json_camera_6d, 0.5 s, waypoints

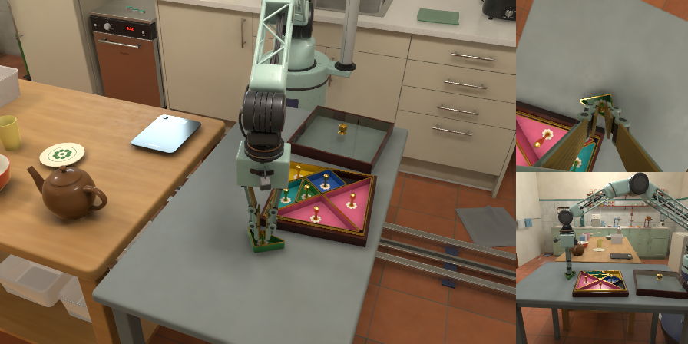R 12 146 1229, -1 81 59, -99 -7 9, 14. Camera 892, 1 -81 -59
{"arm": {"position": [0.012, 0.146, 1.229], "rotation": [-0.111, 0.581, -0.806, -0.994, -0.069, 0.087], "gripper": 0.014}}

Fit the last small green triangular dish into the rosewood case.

{"arm": {"position": [0.014, 0.133, 1.220], "rotation": [-0.111, 0.581, -0.807, -0.994, -0.069, 0.087], "gripper": 0.000}}
